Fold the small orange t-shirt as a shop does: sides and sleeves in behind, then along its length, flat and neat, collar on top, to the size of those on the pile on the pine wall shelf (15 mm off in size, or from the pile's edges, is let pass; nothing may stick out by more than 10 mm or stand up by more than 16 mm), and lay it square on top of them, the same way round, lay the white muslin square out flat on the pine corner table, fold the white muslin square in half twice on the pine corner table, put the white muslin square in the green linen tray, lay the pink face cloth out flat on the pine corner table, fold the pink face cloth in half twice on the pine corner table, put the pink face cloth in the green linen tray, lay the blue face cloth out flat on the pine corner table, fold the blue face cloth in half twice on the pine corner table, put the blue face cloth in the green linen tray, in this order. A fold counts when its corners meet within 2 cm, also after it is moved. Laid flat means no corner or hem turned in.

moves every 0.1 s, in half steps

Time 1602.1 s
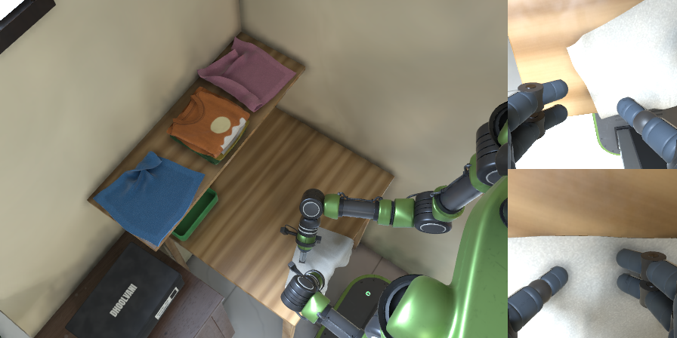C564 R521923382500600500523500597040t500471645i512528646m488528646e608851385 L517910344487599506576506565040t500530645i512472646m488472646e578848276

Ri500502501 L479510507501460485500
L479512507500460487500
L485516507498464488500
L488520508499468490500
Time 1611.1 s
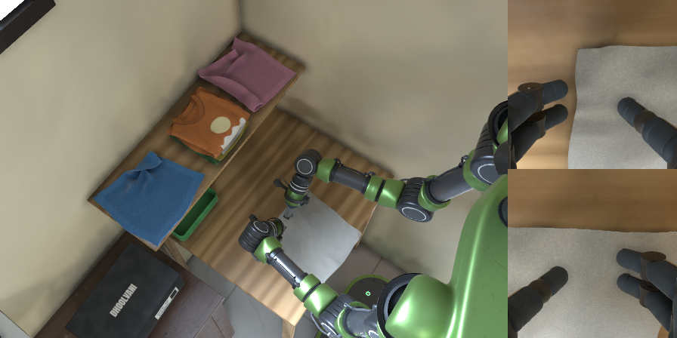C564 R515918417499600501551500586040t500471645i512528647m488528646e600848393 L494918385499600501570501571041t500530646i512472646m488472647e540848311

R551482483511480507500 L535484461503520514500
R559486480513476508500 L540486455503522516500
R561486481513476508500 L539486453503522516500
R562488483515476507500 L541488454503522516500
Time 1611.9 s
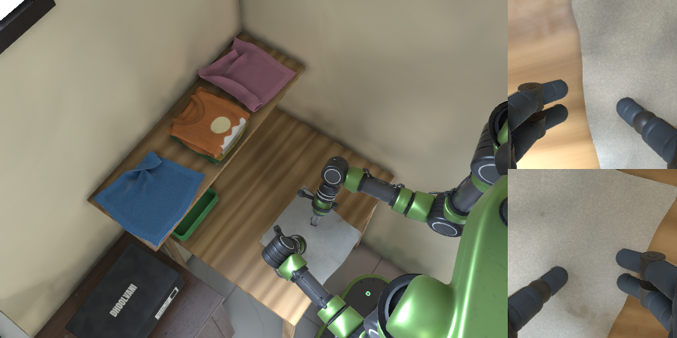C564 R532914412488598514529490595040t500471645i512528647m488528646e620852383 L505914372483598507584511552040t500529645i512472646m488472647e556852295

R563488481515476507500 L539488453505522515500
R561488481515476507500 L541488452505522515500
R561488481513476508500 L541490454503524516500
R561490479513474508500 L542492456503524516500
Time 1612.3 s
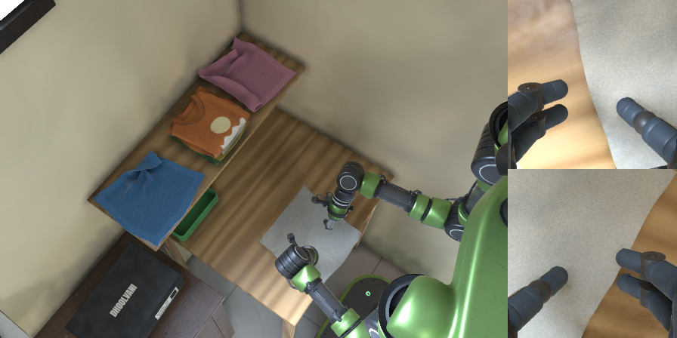C564 R542912409482596519516483597040t500471645i512528647m488528646e631851378 L512913365476596511589517542040t500529645i512472646m488472647e563851286

R559494476516472509500 L543496458504526518500
R556500472517470511500 L545500459505528520500
R555504469518468511500 L548502460505530520500
R554506465518468511500 L548504462505532521500
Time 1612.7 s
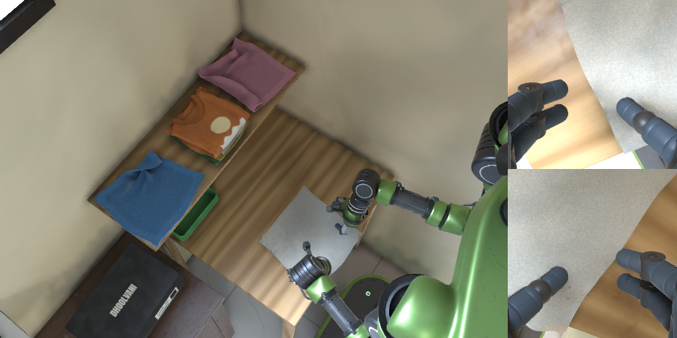C564 R550912405473593524502475597040t500471645i512528647m488528646e642849373 L518913359468593518592526529040t500529645i512472646m488472647e570849276

R553506463520466510500 L550506462505532521500
R553506463519466513500 L550508462505532521500
R554506465519466513500 L550510462505532521500
R554508465519466513500 L549508464505532521500
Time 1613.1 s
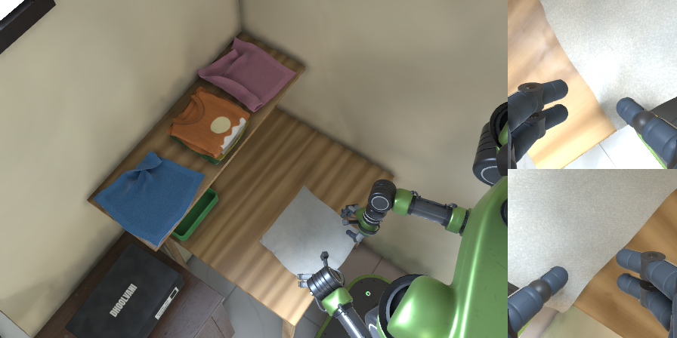C564 R558913400462588528486465593040t500471645i512528647m488528646e654845369 L526914353462588527592536513040t500529645i512472646m488472647e575846265

R552508466519466513500 L549508464505532521500
R551510464518466511500 L549508464505532521500
R552508466520466510500 L547508465505532521500
R550508466521466512500 L547510465505532521500
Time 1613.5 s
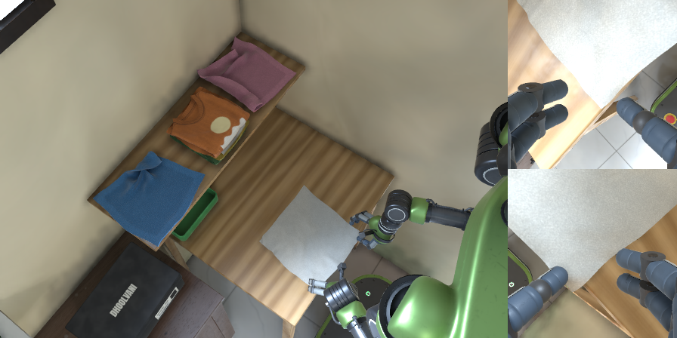C564 R566914394452583529472454584040t500471645i512528647m488528646e666839368 L533915348457583536588547499040t500529645i512472646m488472647e576841253

R547510469519466513500 L543512466505532521500
R541512471519468513500 L538512470507532521500
R531516479518468511500 L528516478507532521500
R521520487518468511500 L516520486505532520500
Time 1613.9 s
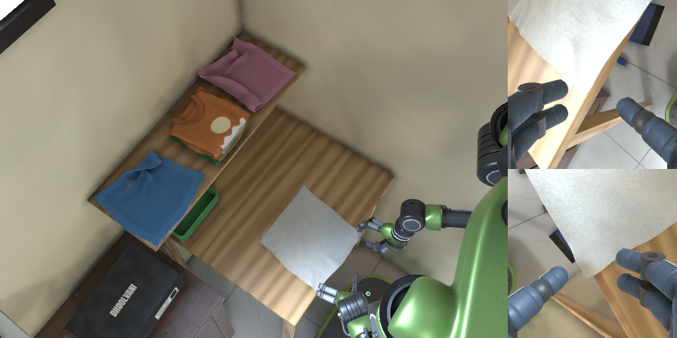C564 R572916390442576528461444573040t500471645i512528647m488528646e676834371 L539917344455576547581557486040t500529645i512472646m488472647e572836243

R509524497518468511500 L506524494505530520500
R501528502518468511500 L499526498505530520500
R498528505518468511500 L494528502505530521500
R496530506518468511500 L492530503505530521500
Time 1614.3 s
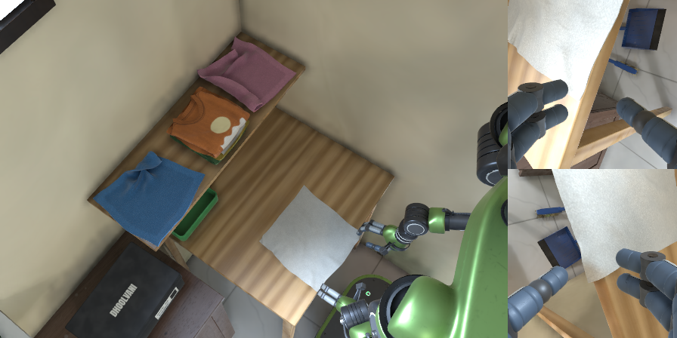C564 R572920390433570524453434559040t500471645i512528647m488528646e677833371 L539921344455570556571566475040t500529645i512472646m488472647e570835241

R496528506518468511500 L492530503505530520500
R494528506518468511500 L493528504505530520500
R494528506518468511500 L493528504505530520500
R494528506516470509500 L493526504505528520500
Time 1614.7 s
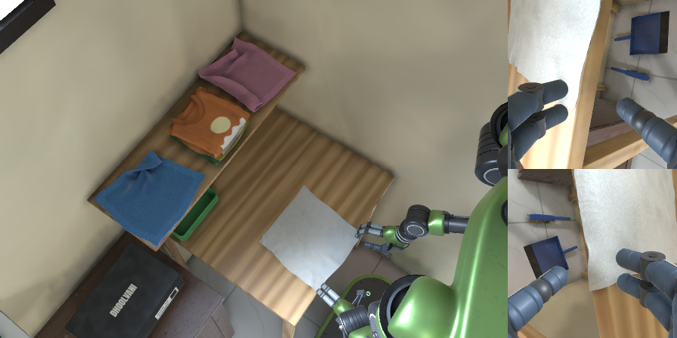C564 R571924391425563518449426544040t500471645i512528647m488528646e675833366 L538925345458563565558574466040t500529645i512472646m488472647e572836242

R496520506511478507500 L494520502503520514500
R497512503508488504500 L496512499503512508500
hold
hold
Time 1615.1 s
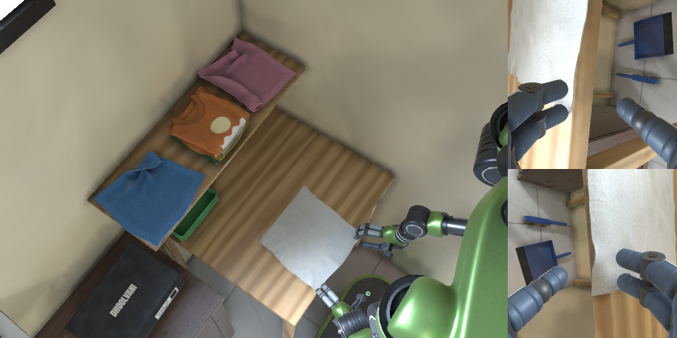C564 R570926391422561515447423537040t500471645i512528647m488528646e673834363 L537927345459560569552577463040t500529645i512472646m488472647e574836243

R501500502
hold
hold
hold
hold
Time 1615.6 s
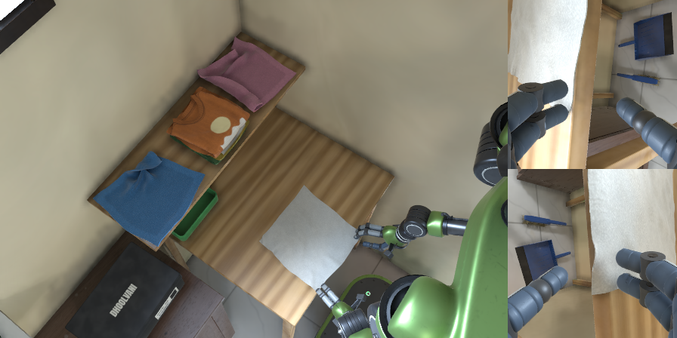C564 R571926391422561515447423537040t500471645i512528647m488528646e673834363 L537927345460560569552577463040t500529645i512472646m488472647e574836243

hold
R498500501
hold
hold
R498500501
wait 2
L496500508497496503500
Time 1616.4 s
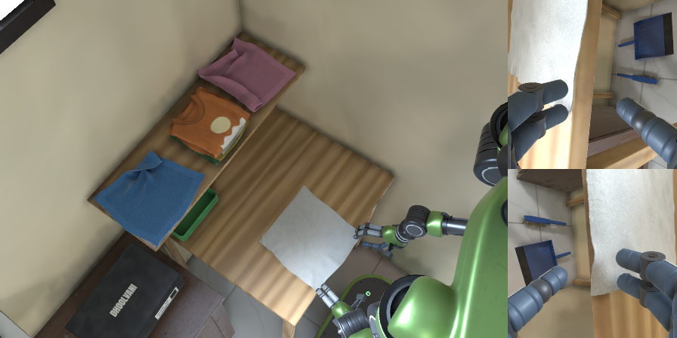C564 R570926391422561515447423537040t500471645i512528647m488528646e673834363 L537927345459560569552577463040t500529645i512472646m488472647e574836243

L493498515493490504500
L490498520490486508500
L489498523490484508500
L489498523488484508500
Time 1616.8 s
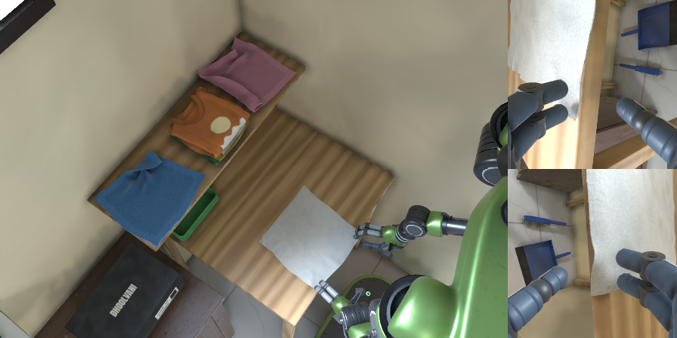C564 R570926391422561515447423537040t500471645i512528647m488528646e673834363 L536927347453562563552577463040t500529645i512472646m488472647e567838244

L491498522488484508500
L491496522488484508500
L490496520490484508500
L491500518
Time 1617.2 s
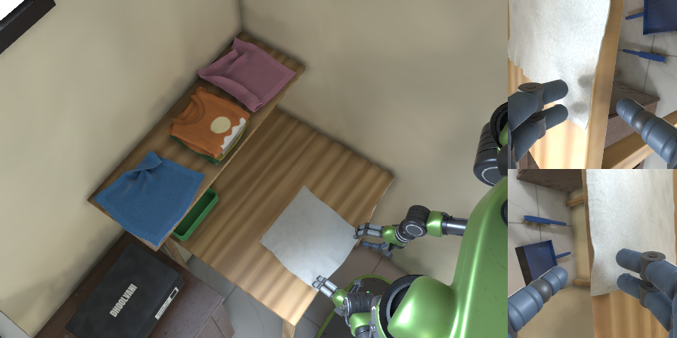C564 R570926391422561515447423537040t500471645i512528647m488528646e673834363 L534927351445563554552577463040t500529645i512472646m488472647e561841248

L495506510
L498512505
L499514503
L498514501
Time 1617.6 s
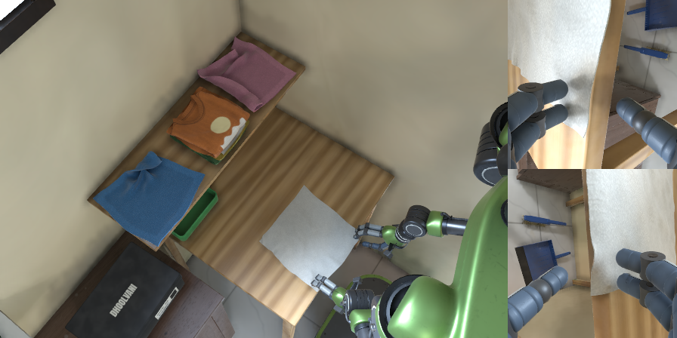C564 R570927391422561515447423537040t500471645i512528647m488528646e673834363 L533928351444564553552577463040t500529645i512472646m488472647e560842251

L498512501
hold
hold
L504504499
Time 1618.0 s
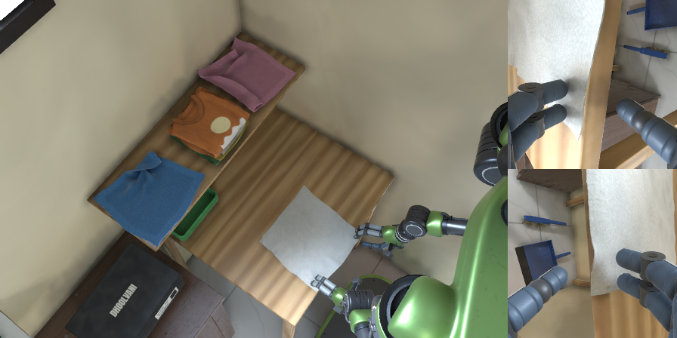C564 R570926391422561515447423537040t500471645i512528647m488528646e673834363 L533929351444563553552577463040t500529645i512472646m488471647e560842251

L508502497m500501500
L511502494
L513502494
L515500493m500503499
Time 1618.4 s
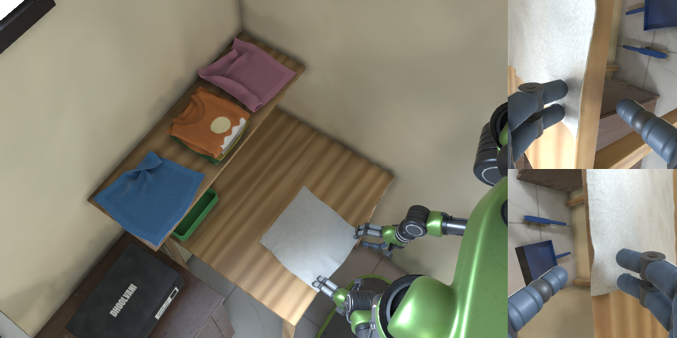C564 R570927391422561515447423537040t500471645i512528647m488528646e673834363 L535930351444563553552577463041t500529645i512472646m488469647e558842251

L515500493m500504499
hold
L508500497m500504500
L504496499m500505500
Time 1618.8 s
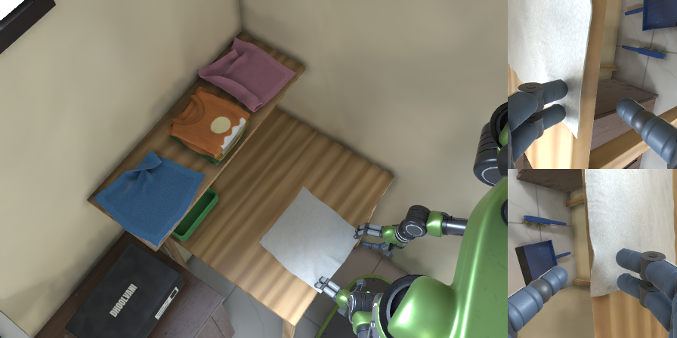C564 R570926391422561515447423537040t500471645i512528647m488528646e673834363 L536930350444563553552577463041t500529645i512472646m488470647e556842250

L504490499
L502486499
L504484499
L503486497503506497500m500499500
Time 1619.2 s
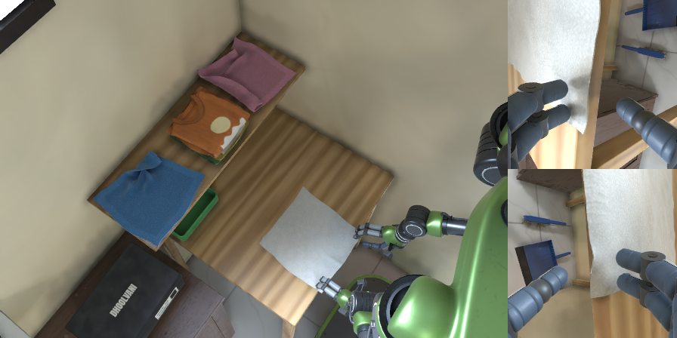C564 R570927391422561515447423537040t500471645i512528647m488528646e673834363 L537928350444564553552577463039t500529645i512472646m488475647e555841249

L502490493509512495500m500498500
L501496489512518492500
L500498487514520491500m500498500
L500498487515522489500
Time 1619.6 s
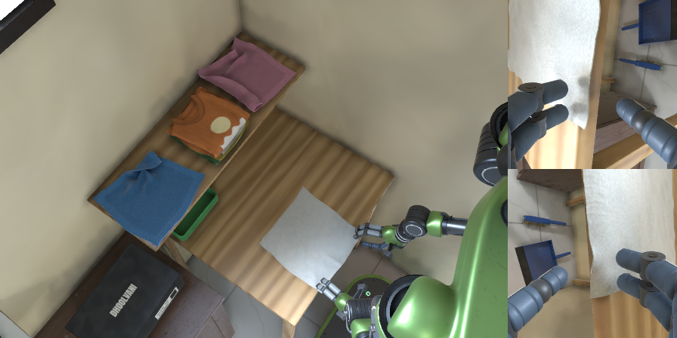C564 R570926391422561515447423537040t500471645i512528647m488528646e673834363 L537927348452563561552577463040t500529645i512472646m488472647e560839245

L501498489514520491500
L502498493511514494500
L501498496
L499500498504504499500
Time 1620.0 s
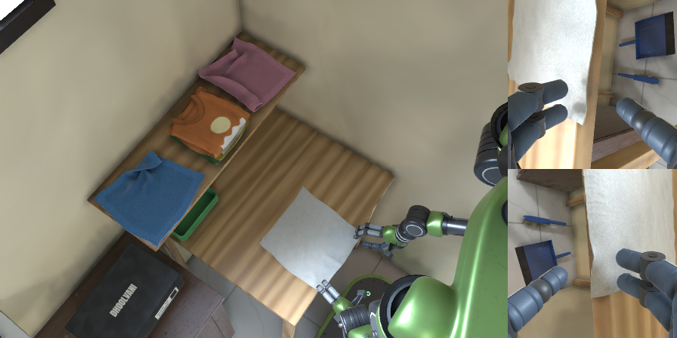C564 R570926391422561515447423537040t500471645i512528647m488528646e673834363 L538927347459561568552577463040t500529645i512472646m488472647e570837243

hold
hold
hold
hold
R492500509t500498500i500503500m500503500 L492500507t500503500i500498500m500498500
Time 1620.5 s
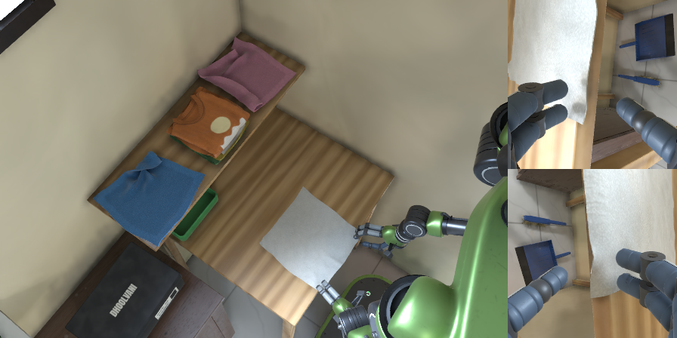C564 R570926391422561515447423537040t500471645i512528647m488528646e673834363 L538927347459560569552577463040t500529645i512472646m488472647e571837243

R487498517 L485500511
R479498524t500498500 L478500516t500502500m500498500
R477498527i500501500m500501500 L474500517
R476498527 L474500517
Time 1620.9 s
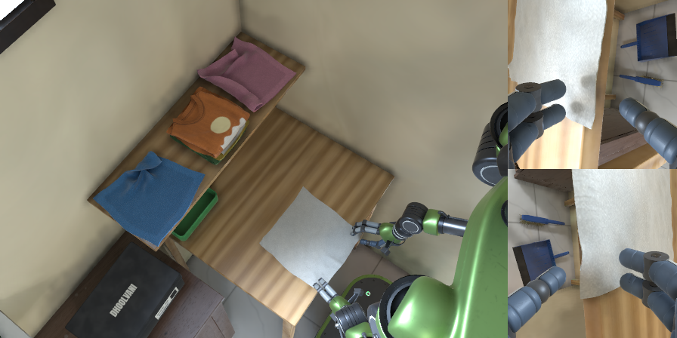C564 R568926394422561515447423537045t500469645i512530647m488530646e669836360 L535927349459560569552577463044t500531645i512470646m488470647e574838247

R479496526 L474498517
R484492520 L482492515
R489484512 L490484508
R495480504 L495478504
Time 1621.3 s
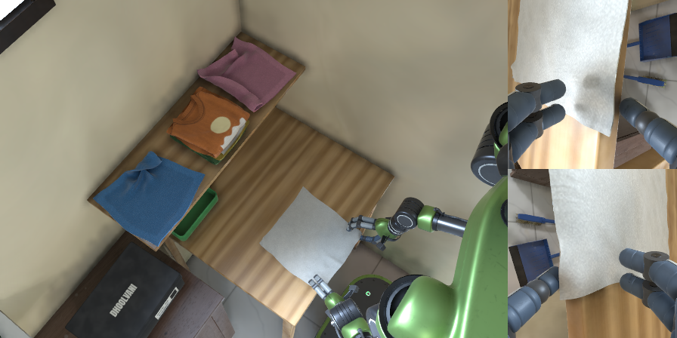C564 R565925397422561515447423537045t500469645i512530647m488530646e665837358 L532926352459560569552577463044t500531645i512470646m488470647e577839250

R499476503 L498476501
R500476500 L498476501
R500476500 L498476501
R498478501 L499478503
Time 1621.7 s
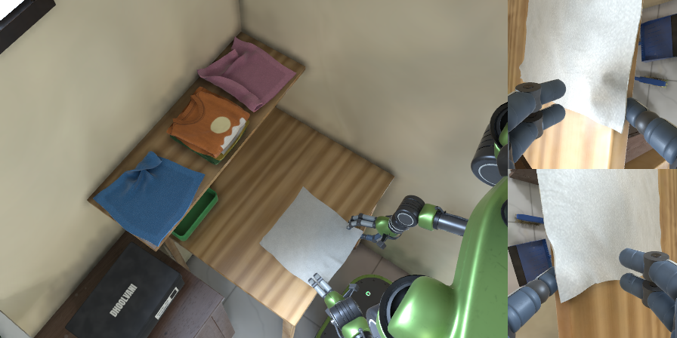C564 R565921397422561515447423537045t500469645i512530647m488530646e666837357 L531922352459560569552577463044t500532645i512470646m488470647e577839249

R497482503 L499482503
R497484503 L497484503
R497486503 L497486503
R496490501
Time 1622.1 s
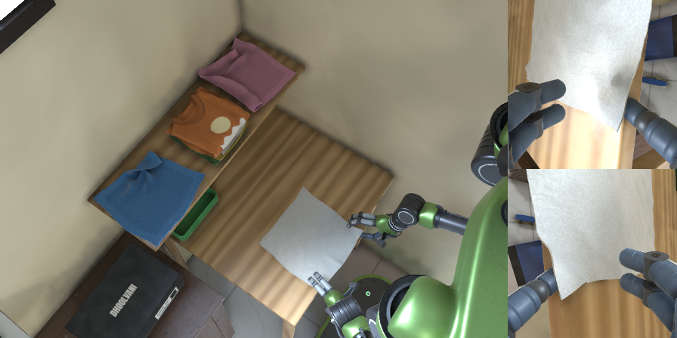C564 R564919398422561515447423537045t500469645i512530647m488530646e667836357 L531919352459560569552577463045t500532645i512470646m488470647e578838248

hold
hold
L498498501
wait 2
R500502500i500496500m500496500 L500502500t500500501i500504500m500504500
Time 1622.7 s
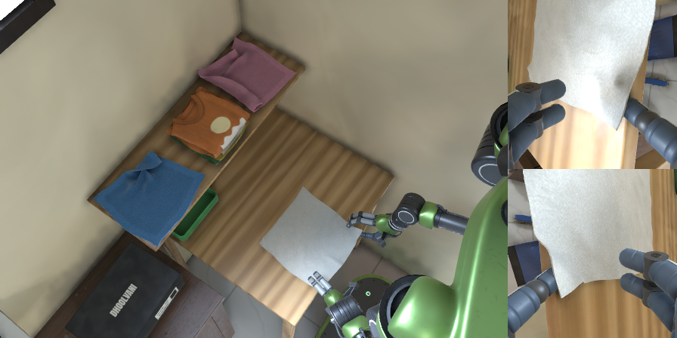C564 R564918398422561515447423537046t500468645i512530647m488530646e667836357 L531919352459560569552577463045t500532645i512470646m488470647e578838248

R502504499t500501500i500495500m500495500 L502504499t500500501m500505500
R504506499t500500501i500495500 L504506499t500501500i500505500m500505500
R504506499t500499500i500495500m500495500 L504506499t500500499i500504500m500505500
R506506498t500499500i500495500m500495500 L503506497i500504500m500505500
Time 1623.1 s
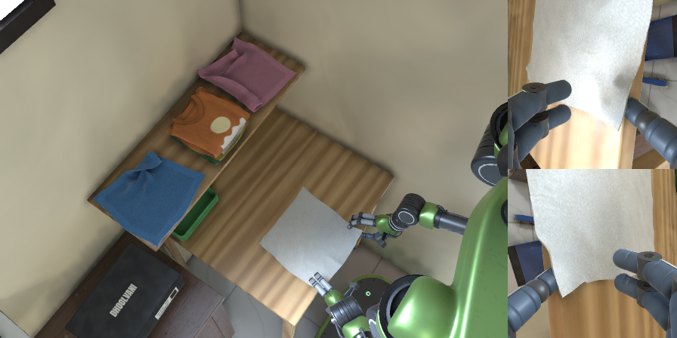C564 R565919398422561515447423537040t500468646i512525647m488525646e667836357 L532919352459560569552577463040t500533645i512475646m488476647e578838248

R505506496i500495500 L503506497i500504500m500505500
R505506496i500495500m500495500 L505506496i500504500m500505500
R505506496i500495500m500495500 L505506496i500504500m500505500
R505506496i500495500 L505508496i500504500m500505500
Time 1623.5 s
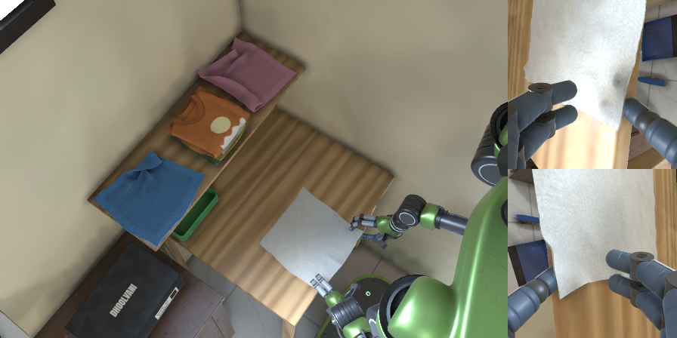C564 R565920397422561515447423537035t500467646i512519647m488519646e667836357 L532920351459560569552577463035t500533645i512479646m488481647e577838248

R505506496i500495500m500495500 Li500504500m500505500
R503508497i500495500m500495500 L503508497i500504500m500505500
R504508499i500495500 L506506498i500504500m500505500
R504506499i500495500m500495500 L506506498i500504500m500505500
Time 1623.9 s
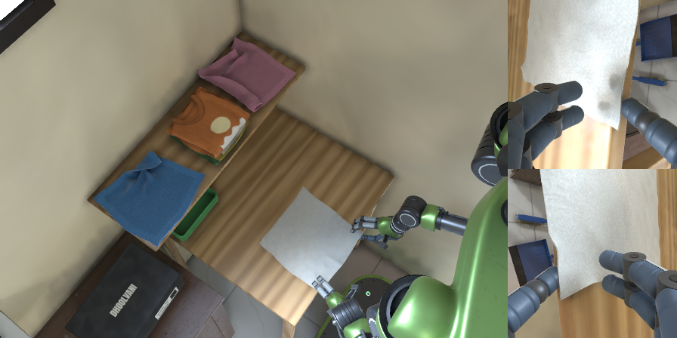C564 R566921396422561515447423537030t500467646i512514647m488515646e668836357 L533921351459560569552577463031t500533645i512483646m488486647e577838247

R504506499i500495500m500495500 L506506498i500504500m500505500
R505506496i500495500m500495500 L503506497i500504501m500505500
R505506496i500495500m500495500 L503506497i500504501m500505500
Ri500495500m500495500 L503506497i500505500m500505500
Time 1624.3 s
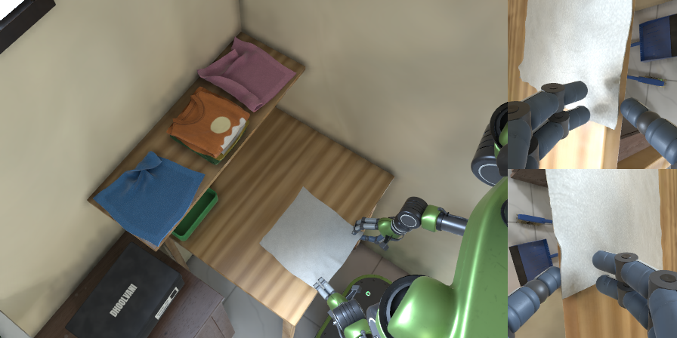C564 R567922396422561515447423537024t500467646i512508647m488509647e668836357 L533922350459560569552577463025t500533645i512488647m488492647e576838247

R504504499i500495500m500495500 Li500506500m500506500
R502504499i500494500m500495500 Li500506500m500503500
Ri500494500m500495500 L502502499i500506500
Rm500495500 Lt500492499i500506497m500506497
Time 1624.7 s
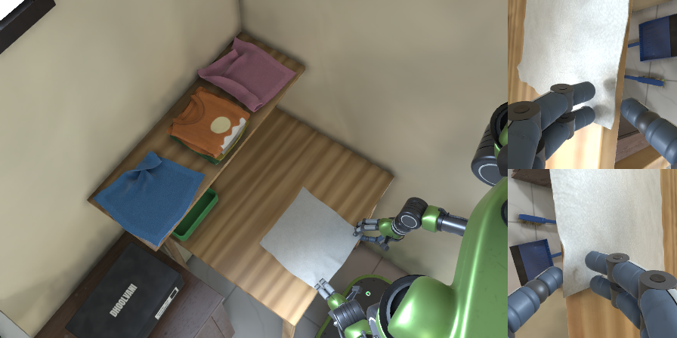C564 R567922396422561515447423537019t500467646i512502647m488504647e668835357 L534923350459560569552577463020t500532645i512494647m488496647e576838246

Rt500504499i500497498m500497499 Lt500497500i500502499m500500499
Rt500516496i500490495m500491495 Lt500496501i500501500
Rt500505500i500499500m500498500 Lt500497501m500497501
Rt500503501 Lt500496501
